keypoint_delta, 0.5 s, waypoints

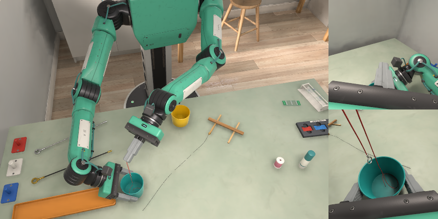R -129 890 392, 82 57 -2, -2 0 -100, 76. L -128 707 404, -51 33 -80, -84 1 54, 0. Camera 1722, -2 77 64, 100 3 0

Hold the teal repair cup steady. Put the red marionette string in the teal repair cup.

R500501500500501494500501506 L497583494505519508505520508
